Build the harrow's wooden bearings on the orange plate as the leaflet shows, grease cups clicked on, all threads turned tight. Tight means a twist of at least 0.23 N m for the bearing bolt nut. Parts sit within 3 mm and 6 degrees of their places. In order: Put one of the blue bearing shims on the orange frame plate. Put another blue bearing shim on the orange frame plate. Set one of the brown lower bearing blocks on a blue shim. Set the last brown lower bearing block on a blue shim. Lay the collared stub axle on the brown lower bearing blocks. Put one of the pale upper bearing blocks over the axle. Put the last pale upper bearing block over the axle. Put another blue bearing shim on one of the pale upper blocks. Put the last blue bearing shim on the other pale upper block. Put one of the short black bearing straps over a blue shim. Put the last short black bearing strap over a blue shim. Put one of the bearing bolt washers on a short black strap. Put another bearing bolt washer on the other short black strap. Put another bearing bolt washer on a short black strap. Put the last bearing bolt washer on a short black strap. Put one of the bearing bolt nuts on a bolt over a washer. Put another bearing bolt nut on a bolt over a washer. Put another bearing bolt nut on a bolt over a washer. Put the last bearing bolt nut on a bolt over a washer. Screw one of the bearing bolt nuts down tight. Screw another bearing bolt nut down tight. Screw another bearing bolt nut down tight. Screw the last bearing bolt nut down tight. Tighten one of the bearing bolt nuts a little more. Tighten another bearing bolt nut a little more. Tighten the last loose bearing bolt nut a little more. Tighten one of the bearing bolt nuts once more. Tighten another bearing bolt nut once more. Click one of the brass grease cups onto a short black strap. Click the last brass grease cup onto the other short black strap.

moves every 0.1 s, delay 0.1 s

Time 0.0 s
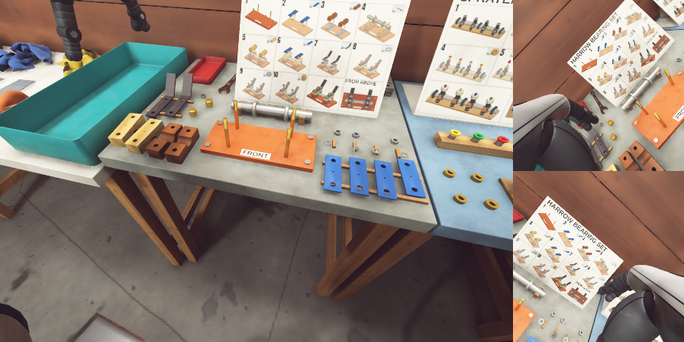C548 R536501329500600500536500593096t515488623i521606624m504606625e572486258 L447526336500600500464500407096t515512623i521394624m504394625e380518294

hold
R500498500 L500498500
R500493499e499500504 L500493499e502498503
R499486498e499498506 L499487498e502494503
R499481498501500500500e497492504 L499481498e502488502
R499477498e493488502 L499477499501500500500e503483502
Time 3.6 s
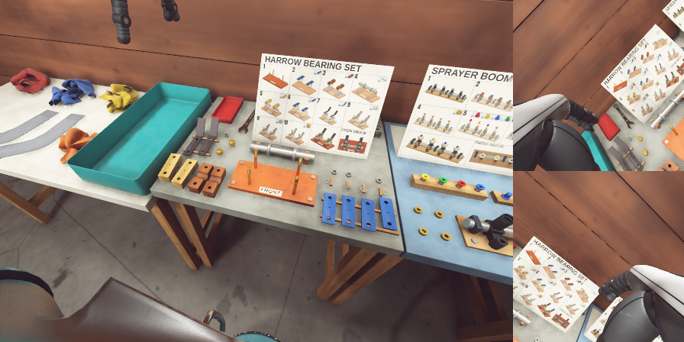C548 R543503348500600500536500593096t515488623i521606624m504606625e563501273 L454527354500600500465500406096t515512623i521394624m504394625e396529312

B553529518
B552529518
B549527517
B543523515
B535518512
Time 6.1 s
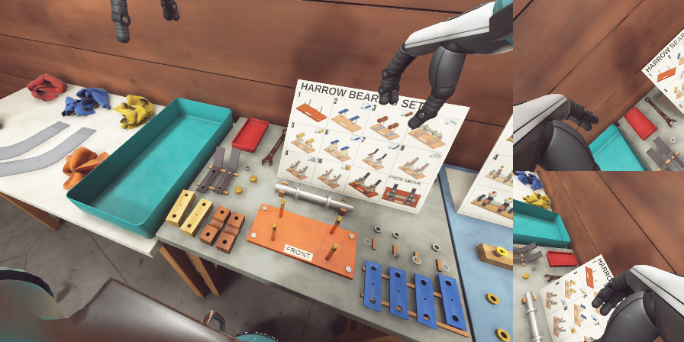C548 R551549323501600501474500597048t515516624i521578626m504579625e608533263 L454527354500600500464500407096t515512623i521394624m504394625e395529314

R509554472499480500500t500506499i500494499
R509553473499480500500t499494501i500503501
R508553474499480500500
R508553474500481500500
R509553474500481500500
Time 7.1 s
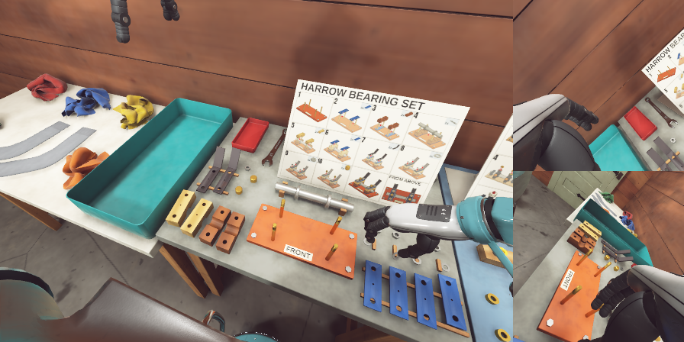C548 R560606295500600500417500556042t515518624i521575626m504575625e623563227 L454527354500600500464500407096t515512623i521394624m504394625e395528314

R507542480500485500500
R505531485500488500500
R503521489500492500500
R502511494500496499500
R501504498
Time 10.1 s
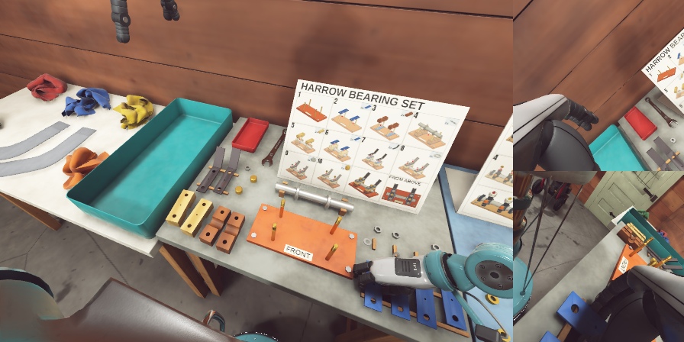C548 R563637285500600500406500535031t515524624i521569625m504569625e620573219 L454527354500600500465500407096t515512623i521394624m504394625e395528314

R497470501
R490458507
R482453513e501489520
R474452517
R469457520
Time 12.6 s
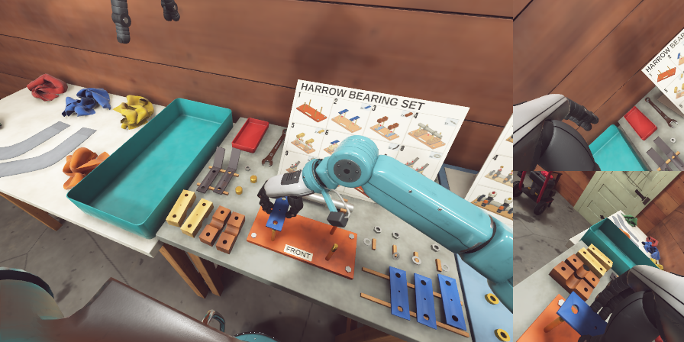C548 R509614320500600500406500535031t515523624i521569625m504569625e587574268 L454527354500600500465500407096t515512623i521394624m504394625e395529314

R500505500
R500505500
R500505500
R500504500
R500503500
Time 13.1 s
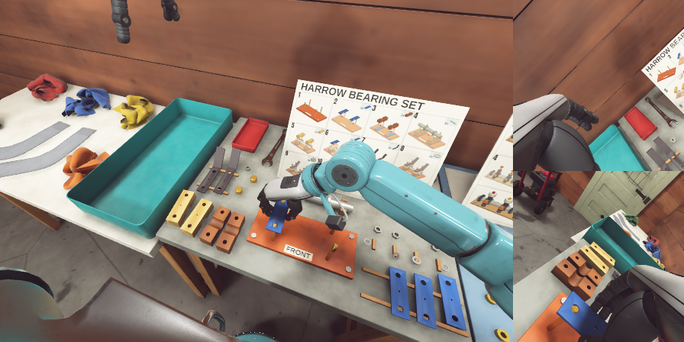C548 R509616320500600500406500535031t515523624i521569625m504569625e587576268 L454527354500600500465500407096t515512623i521394624m504394625e395529314

R500502500
hold
hold
hold
R500504500
R500510500
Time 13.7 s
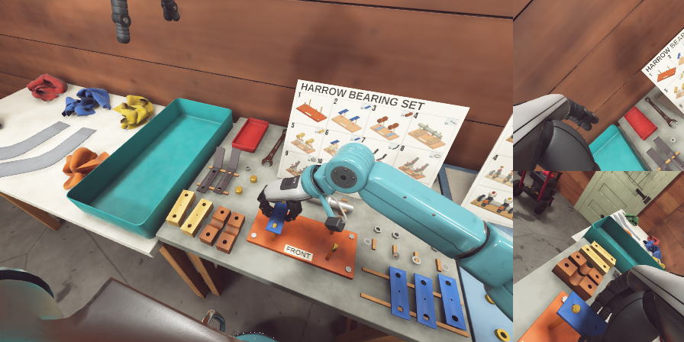C548 R509617320500600500406500535031t515523624i521569625m504569625e587576268 L454527354500600500465500407096t515512623i521394624m504394625e395529314

R500516500
R500519500
R500520500
R500520500
R500518500
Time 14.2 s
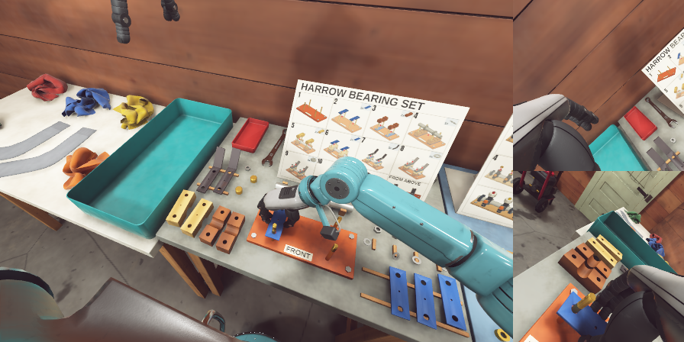C548 R509627320500600500406500535031t515523624i521569625m504569625e585580266 L454527354500600500465500407096t515512623i521394624m504394625e395529314

R500515500
R500512499
R500508500
R500504500
hold
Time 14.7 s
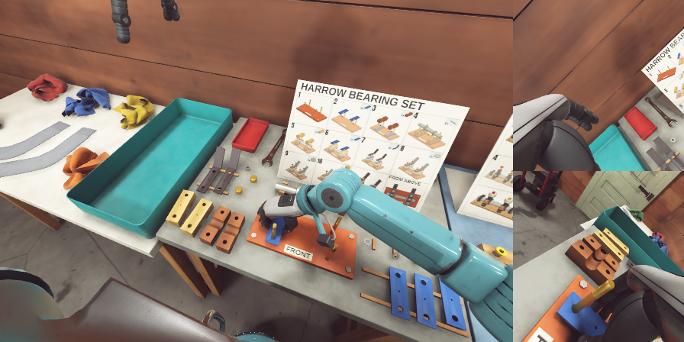C548 R509633320500600500406500535031t515523624i521569625m504569625e584583264 L454527354500600500465500407096t515512623i521394624m504394625e395529314

hold
hold
Rt500510498i500493499m500497499 L503513494499506501500t500495501i500505501m500506500e492503493
R500499500t500499500i500499500m500499500 L507527487499513501500t500489501i500511501m500511500e483507488
R500498500i500501500m500501500 L510539480498519501500t500489501i500512501m500512500e481514485
R500496500t500499500i500502500m500502500 L512546476498523502500t500487500i500512500m500512500e480518484
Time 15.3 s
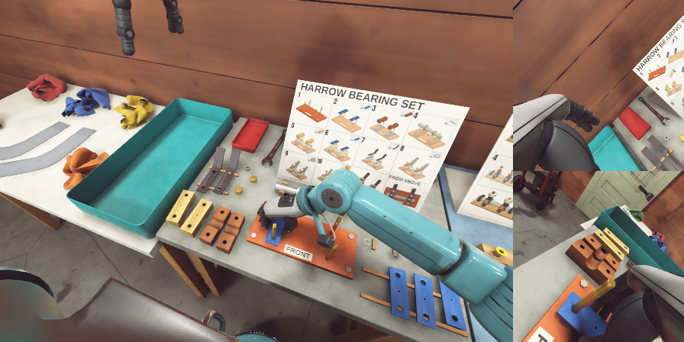C548 R509634320500600500406500535032t514522624i521569626m504570625e584583264 L455533352499600499456499410092t515507624i521400625m504399625e392530311

R501485500t500499500i500502500m500503500 L513550474497525502500t500488500i500511500m500512500e483519485
R502472499t500498500i500503500m500503500 L514551474497525502500t500488500i500511500m500512500
R508458496t500495500i500506500m500506500 L514551475497525502500t500487500i500511500m500512500
R515452491 L514551475497525502500t500495500i500502500m500501500
R529460484t501497500 L514550474498525502500t501481498i500511499m500505499
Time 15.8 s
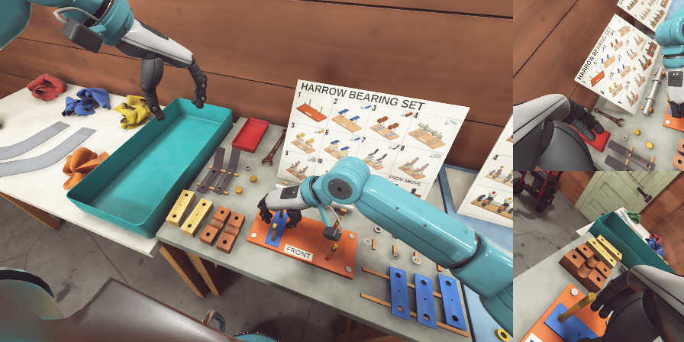C548 R510625320499600500406500535038t514520624i521572626m504573625e587579265 L461556340494600497425494434059t515490624i521417626m504416625e384539304

R541473478 L513551474498525502500t500499500i500504500m500504500
R548486473 L513551475499524502500t500499500
R551494471499499499500e540489463 L513551475499524503500t500496500i500504500m500502500
R552498471 L513551475500524503500t500501500i500499500m500501500
R552499471 L513552476500523503500i500499500m500501500
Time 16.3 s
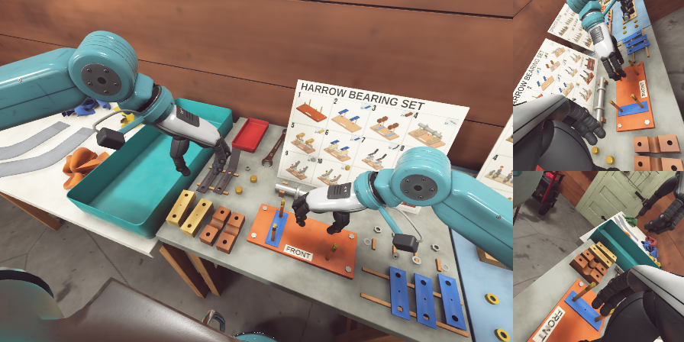C548 R532609308500600500406500535046t515517624i521577626m504577625e606572253 L469586325487599498403487479041t515481624i521425625m504423625e383546303

R551506471 L513552476500523503500
R550513472 L512550476500523503500e515522509
R548521473 L511546477500521502500
R546526474 L510540480500518502500
R541526477 L508530486500514502500
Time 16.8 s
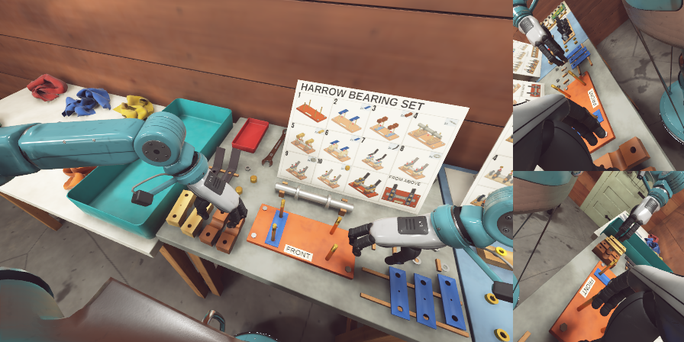C548 R558614293500600500406500535046t515517624i521577626m504577625e621567228 L475613312483598504404482520042t515481624i521424625m504424625e390558307

R535523480 L505520491500510501500
R527517485 L502511495
R518512490 L501504498500501500500
R509506495
hold
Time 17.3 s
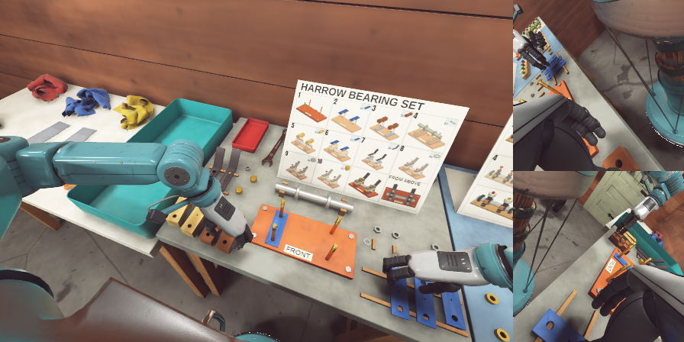C548 R575624283500600500406500535046t515517624i521577626m504577625e624564213 L478623308482598507408481535042t515481624i521424625m504424625e395564309

R501500500
hold
R500501500t500502500i500499500m500498500
R500506500t500505500i500496500
R501511500500499500500t500501500i500499500
R501516500500498500500
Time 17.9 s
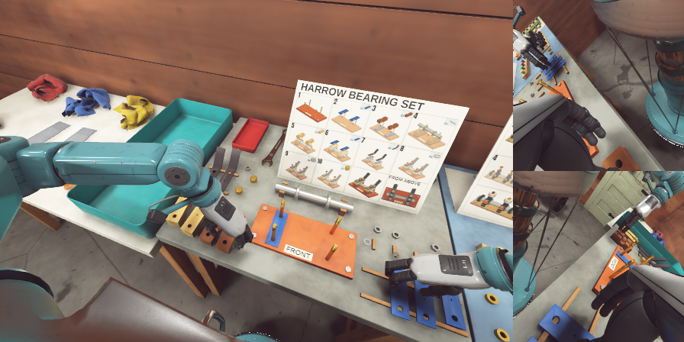C548 R576626283500600500406501535041t515519624i521575626m504576625e624564213 L478623308482598507408480535042t515481624i521424625m504424625e395564309

R501519500
R500520500500499500500
R500517499
R500512500
R500509500
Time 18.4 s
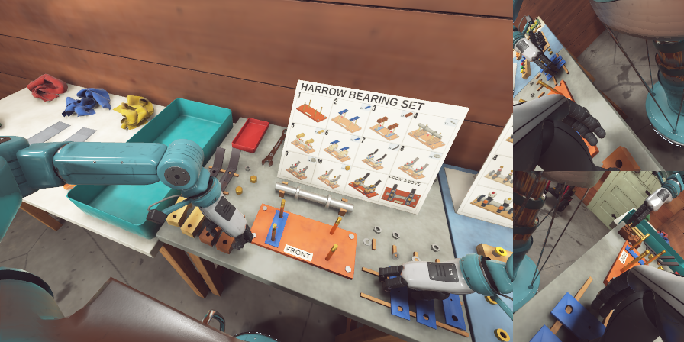C548 R576635283500600500405500532042t515518624i521576626m504576625e623568214 L478623308482598507408480535042t515481624i521424625m504424625e395564309

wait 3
R500500500
hold
Rt500504500i500494500m500495500
hold
Ri500494500m500495500
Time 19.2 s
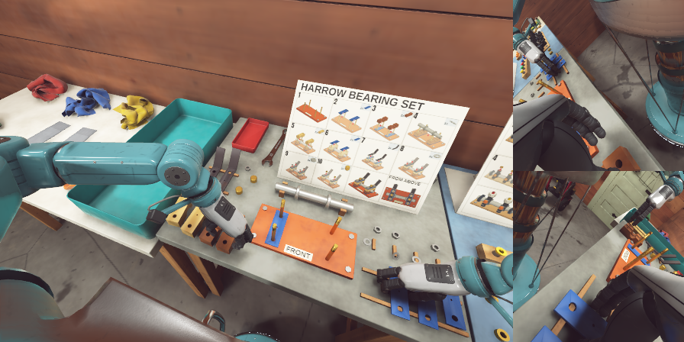C548 R576637283500600500405500533041t515519624i521575626m504575625e622569214 L478623308482598507408480535042t515481624i521424625m504424625e395564309

Rt500504500i500494500m500495500
Rt500499500i500499500m500495500
Rt500503500i500497499m500499500
Rt501511498i500493498m500498499
Rt501520496i500488497m500496498
Rt501521495i500488497m500495498
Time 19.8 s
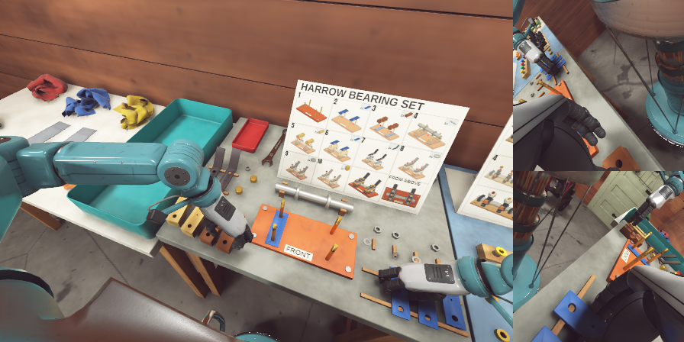C548 R576637283500600500405500533032t515522624i521568625m504569625e622569214 L478623308482598507408480535042t515481624i521424625m504424625e395564309

Rt501521495i500486497m501493498
Ri499486496
Rt502520495
Rm500493498
R500493500
